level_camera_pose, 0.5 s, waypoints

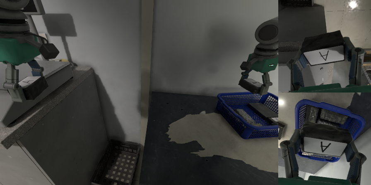R 470 273 461, 17 99 2, -13 0 99, 83. L -284 175 286, -17 98 0, 3 1 -100, 68. Base. Head -12 33. Camera 506, 0 55 84, 100 0 0
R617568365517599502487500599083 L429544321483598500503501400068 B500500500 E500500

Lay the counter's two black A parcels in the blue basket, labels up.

R653586377518598502491500600074 L429544321482598500503500400058
